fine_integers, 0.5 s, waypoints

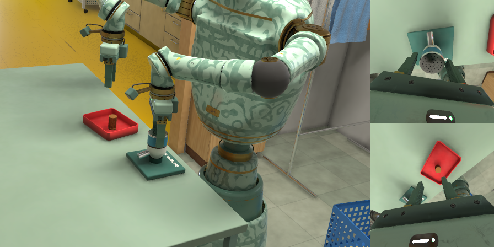R 441 -165 175, 1 0 -100, -71 -71 -1, 46. L 439 70 93, -1 1 -100, -53 -85 0, 71. Camera 1251 981 722, -64 -64 -43, -74 67 11
44146,-16506,17509,-28964,12021,-125,4555,43901,6962,9281,-30145,8641,115,7081

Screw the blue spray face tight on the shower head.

44158,-16497,17524,-28969,12003,-129,4555,43889,6933,9292,-28825,12328,129,4498
